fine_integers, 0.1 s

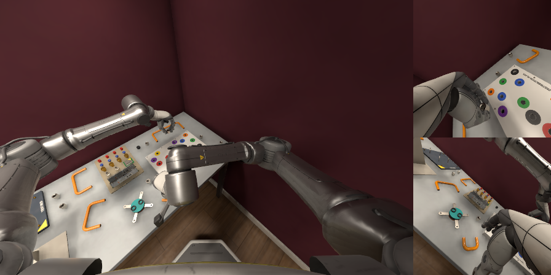R 338 145 917, 3 -4 -100, 64 77 -1, 104, tips 9 -10 133, 25 112 135, 7 113 135, -11 113 131. L 688 212 919, 1 1 -100, -66 75 0, 11, tips 16 -37 134, 25 -65 135, 7 -65 135, -11 -47 60. Base. Camera 136 2 1458, 68 -1 -73, -1 -100 0
33845,14550,91735,10501,29178,-457,10370,876,-998,13307,2489,11226,13492,652,11269,13534,-1138,11309,13134,68787,21171,91892,-11069,29229,32,1122,1636,-3742,13439,2545,-6499,13508,695,-6468,13530,-1112,-4710,6004,0,0,0

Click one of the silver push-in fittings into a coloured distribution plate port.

33828,14575,91733,10503,29183,-445,10370,877,-993,13308,2491,11221,13493,655,11266,13535,-1140,11305,13136,68382,19549,88699,-10814,29440,-15,0,1543,-4780,13127,2457,-6083,13386,647,-5908,13292,-1090,-4656,6040,-11,1,-3
